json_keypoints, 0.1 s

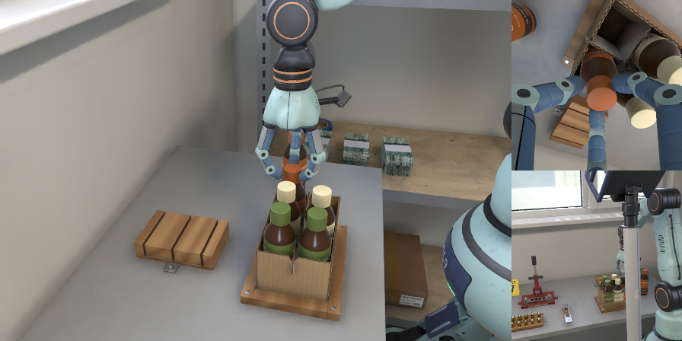R 373 26 1014, -3 4 -100, 7 100 4, 33, tips 0 -23 146, 22 13 146, -21 13 146. Base. Camera 336 640 1399, 14 -83 -54, -99 -16 -1
{"arm": {"points": [376.7, 21.6, 1133.6, 371.0, -0.4, 1012.7, 374.9, 52.8, 1014.7], "thumb": [0.0, -23.4, 146.1], "index": [22.3, 13.2, 146.3], "middle": [-21.4, 12.7, 146.2]}, "base": [0.0, 0.0, 0.000]}

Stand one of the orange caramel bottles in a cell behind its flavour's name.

{"arm": {"points": [376.8, 20.6, 1138.6, 370.9, -4.5, 1017.6, 375.3, 54.9, 1019.8], "thumb": [0.0, -27.8, 146.1], "index": [25.8, 14.7, 146.3], "middle": [-24.4, 13.6, 146.2]}, "base": [-0.1, 0.0, 0.000]}
